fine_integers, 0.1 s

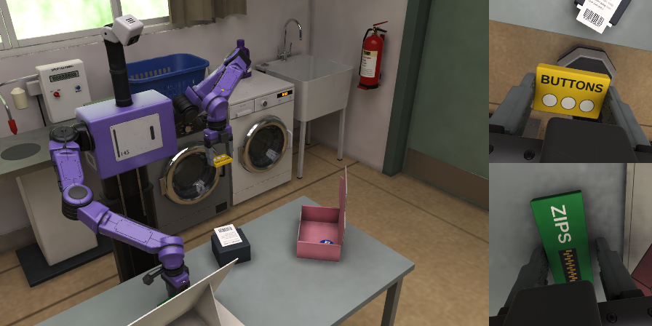R 601 -136 815, 0 0 -100, 99 11 0, 56. L 391 201 1136, 7 -1 -100, 0 -100 1, 75. Base. Camera 1563 -554 1889, -70 52 -49, 61 80 -3
60140,-13554,81473,-20983,-23365,30,5555,39116,20084,113593,31338,-56,1065,7453,0,0,0

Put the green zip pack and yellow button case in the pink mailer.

60064,-13616,81463,-20994,-23378,14,5405,39112,20085,113604,31337,-57,1066,7301,0,0,0
